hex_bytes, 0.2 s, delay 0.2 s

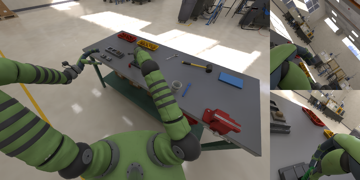R 6 634 904, 0 97 24, -6 -24 97, 23, tips 15 22 147, 23 60 144, 5 61 144. L -252 371 555, 94 -2 33, 33 10 -94, 118, tips 15 27 141, 23 -110 144, 6 -110 144. Camera 702, 0 81 59, 100 0 0

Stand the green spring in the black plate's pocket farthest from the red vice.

7F3805809800800800ED3800800800800800800800800800800800800800800800000800800800800800800800800800
